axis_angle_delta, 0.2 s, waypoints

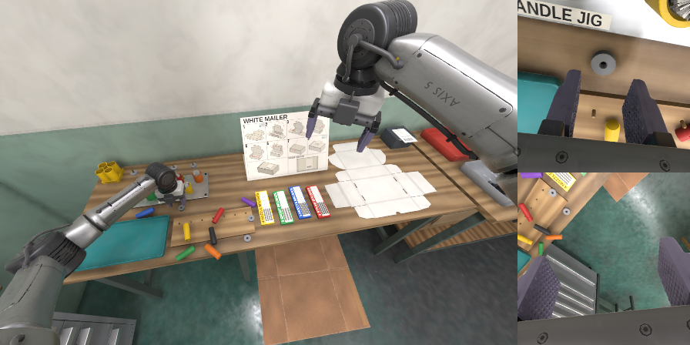R 582 19 491, 0 0 -100, 0 -100 0, 94. L 464 517 63, 0 0 -100, 57 -82 0, 42. Camera 230 33 740, 59 27 -76, 42 -91 0

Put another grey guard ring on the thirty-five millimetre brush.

right position: 0.0 0.0 0.0
left position: 0.0 0.0 -1.0
